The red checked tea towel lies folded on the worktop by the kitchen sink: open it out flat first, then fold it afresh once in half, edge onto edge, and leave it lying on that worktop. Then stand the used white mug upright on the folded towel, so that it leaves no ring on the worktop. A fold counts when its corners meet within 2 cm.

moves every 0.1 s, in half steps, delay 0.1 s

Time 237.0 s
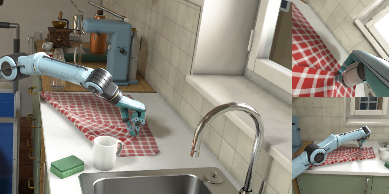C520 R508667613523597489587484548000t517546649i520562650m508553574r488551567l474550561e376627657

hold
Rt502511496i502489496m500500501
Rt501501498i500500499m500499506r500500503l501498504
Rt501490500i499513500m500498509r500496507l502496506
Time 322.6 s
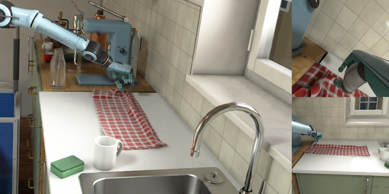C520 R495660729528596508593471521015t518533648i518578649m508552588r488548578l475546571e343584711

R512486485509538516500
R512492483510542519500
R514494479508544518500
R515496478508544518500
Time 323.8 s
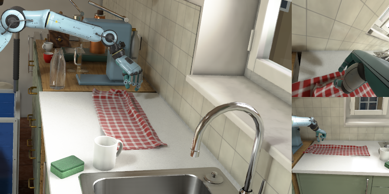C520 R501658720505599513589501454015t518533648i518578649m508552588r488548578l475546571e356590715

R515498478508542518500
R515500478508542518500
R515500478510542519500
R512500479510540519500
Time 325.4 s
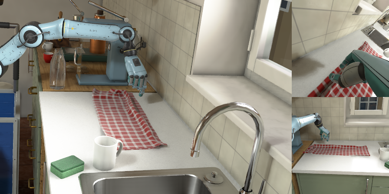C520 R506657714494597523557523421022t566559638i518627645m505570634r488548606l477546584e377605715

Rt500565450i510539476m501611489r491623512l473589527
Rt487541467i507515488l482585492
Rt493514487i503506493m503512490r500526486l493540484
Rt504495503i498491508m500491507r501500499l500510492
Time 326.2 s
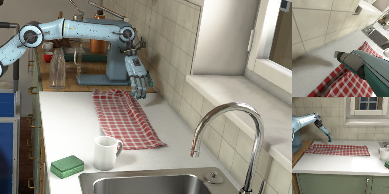C520 R506657714494597523557523421000t555588606i519586653m505569629r485577633l468590622e377605715

Rt472468490i502473496m502482465r503471447l505456453
Rt484482493i500491498m501497489
Rt494496497m500499493r500500492l504500492
R498500495t498497498m500500494l502501495
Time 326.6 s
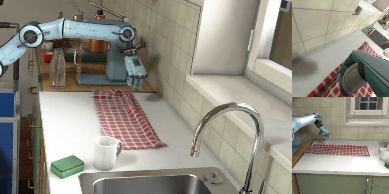C520 R506657714494597523557523421000t527555596i520560649m507552592r488548580l472546575e377605715

R496502469497498497500t498498499i500497499
R497502439491494495500l500500497
R497504403488490491500
R498504382485488488500
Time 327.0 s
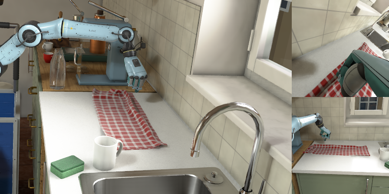C520 R506657707495598520560519422000t525553595i520557648m507552588r488548578l473546571e375603712

R497506367484486486500
R497504363482486485500
R497506361482486485500
R497506361481486487500
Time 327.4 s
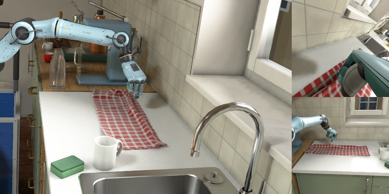C520 R506658687500599512566509425000t525553595i520557648m507552588r488548578l473546571e371600707

R497506361481486487500
R497506361481486487500
R495506360484486486500
R495506360482486485500
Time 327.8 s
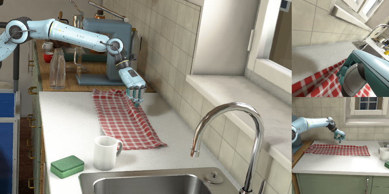C520 R507659665506600503572497431000t525553595i520557648m507552588r488548578l473546571e367598699

R495506360482486485500
R497506361482484485500
R497506361482484485500
R497506361482486485500
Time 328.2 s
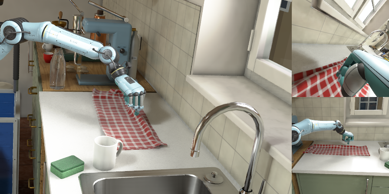C520 R507660642514599494577485438000t525553595i520557648m507552588r488548578l473546571e365597690

R497508361481486487500
R498510365483488488500
R499516379487490489500
R500526396492492493500
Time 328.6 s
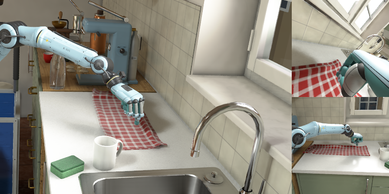C520 R507661619522597486580474446000t525553595i520557648m507552588r488548578l473546571e365599681

R502534411496496494500
R504540425497498497500
R504542442
R504540459
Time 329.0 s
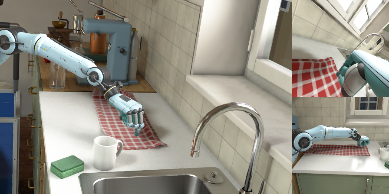C520 R509667604525596485581471449000t525553595i520557648m507552588r488548578l473546571e368605672

R501538475
R498534487
R498522495
hold
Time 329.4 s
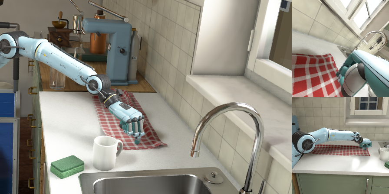C520 R509672600525596484581471449000t525553595i520557648m507552588r488548578l473546571e369608670

R498504499
hold
hold
hold
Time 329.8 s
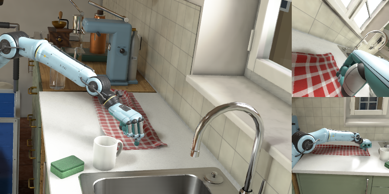C520 R509673600525596484581470449000t525553595i520557648m507552588r488548578l473546571e369608670

R499502491
R502502482
R506502470
R509502465i500501500
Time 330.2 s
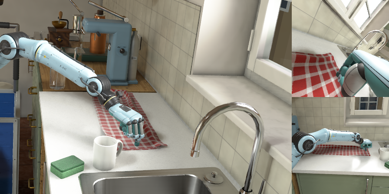C520 R510673598525596484581470449000t525553595i521556648m507552588r488548578l473546571e370609669

R508502460
R506504460
R506502460i500500501
R507502464i500499500
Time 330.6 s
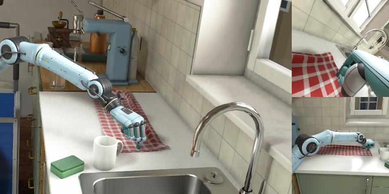C520 R511673592525596484581471449000t525553595i521556648m507552588r488548578l473546571e373613665

R504502476i500501500
hold
Ri499503501
hold
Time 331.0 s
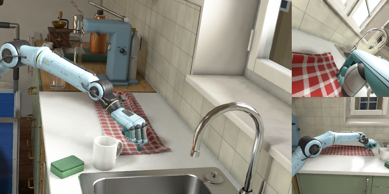C520 R512673589525596484581471449000t525552595i521554647m507552588r488548578l473546571e374615663

Ri499504501
Ri499504501
hold
R502496501i499505502
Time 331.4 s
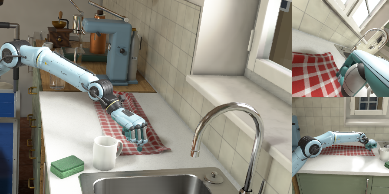C520 R512673589525596484581470449000t525553595i521556648m507552588r488548578l473546571e374615663

R508482503
R522476510
R543478522i500499500
R554492528i500497499
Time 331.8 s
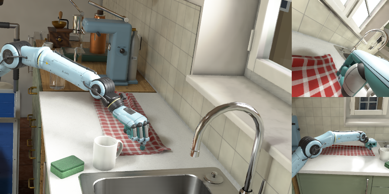C520 R515670590525596484581470449000t525553595i520560649m507552588r488548578l473546571e376617663

R554506528
R536510519i500499500
R519516511
R506518506
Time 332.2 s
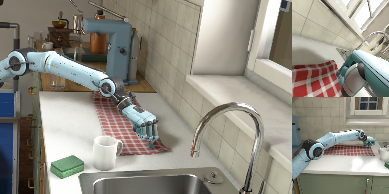C520 R523671594525596484581471449000t525553595i520557648m507552588r488548578l473546571e382624664

hold
hold
hold
hold
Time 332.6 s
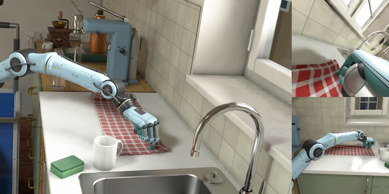C520 R523672594525596484581470449000t525553595i520557648m507552588r488548578l473546571e382624664

R486502497
R476500496
R466500494
R462500495
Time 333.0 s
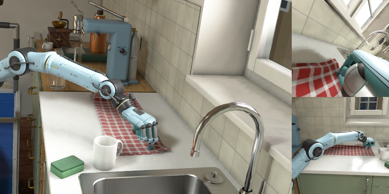C520 R521672594525595484581470449000t525553595i520557648m507552588r488548578l473546571e380621664

R462502495
R462500493
R464500493
R467502492
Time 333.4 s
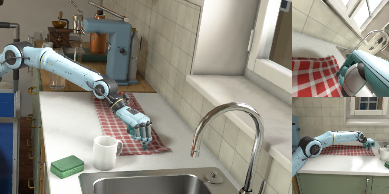C520 R515672593525595484581470449000t525553595i520557648m507552588r488548578l473546571e375616665

R474500495
hold
hold
hold
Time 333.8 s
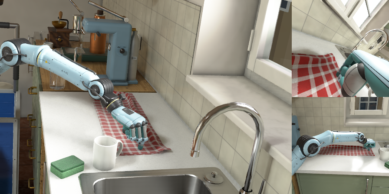C520 R512672592525595484581470449000t525553595i520557648m507552588r488548578l473546571e373614665

hold
hold
hold
R497500501
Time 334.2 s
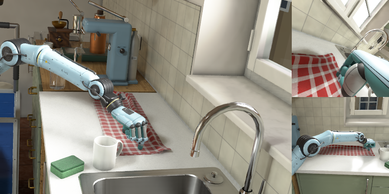C520 R512672592525596484581470449000t525553595i520557648m507552588r488548578l473546571e373614665

hold
hold
R494502498
R490504498
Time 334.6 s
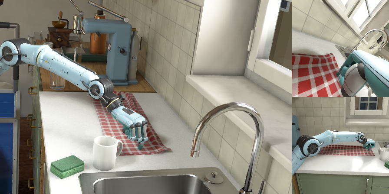C520 R512672592525596484581470449000t525553595i520557648m507552588r488548578l473546571e373614665

R482504496
R476502496
R470502494
R469502493
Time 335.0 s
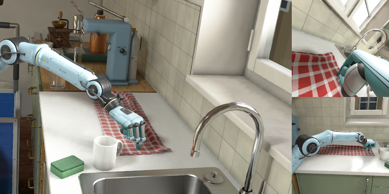C520 R509673592525596484581470449000t525553595i520557648m507552588r488548578l473546571e371612665

R467500492
R467500492
R469502491
R471500492
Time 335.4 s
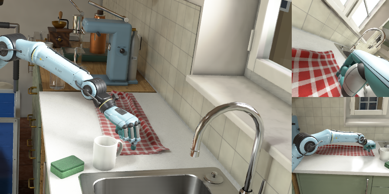C520 R505673591525595484581470449000t525553595i520557648m507552588r488548578l473546571e368609666

R479502494
hold
hold
hold
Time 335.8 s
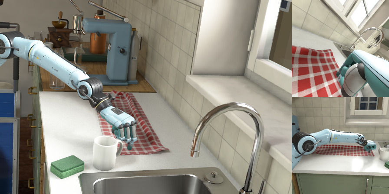C520 R502673590525595484581470449000t525553595i520557648m507552588r488548578l473546571e366607666

hold
R490484503
R481468506
R465458509
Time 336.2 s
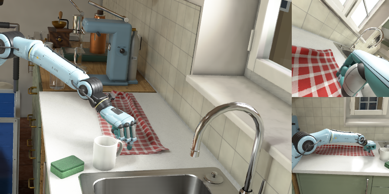C520 R502672590525596484581471449000t525553595i520557648m507552588r488548578l473546571e366607666

R450460508
R436470507
R426476505
R428486504
